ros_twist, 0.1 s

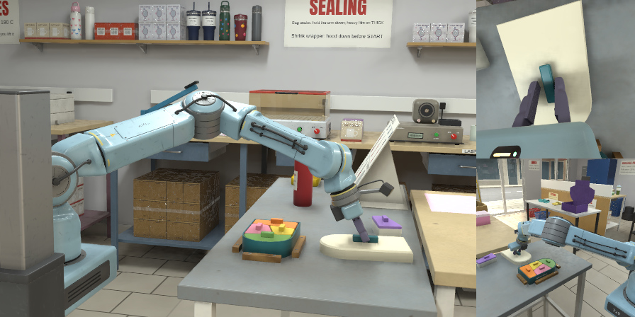R 320 -656 42, 6 -44 -90, -99 -13 0, 25. Camera -1033 -682 410, 96 23 -15, 24 -97 2

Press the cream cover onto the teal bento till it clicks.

twist: {linear: {x: 0.005, y: -0.001, z: 0.001}, angular: {x: 0.00, y: 0.00, z: 0.00}}
gripper: {position: 0.001}
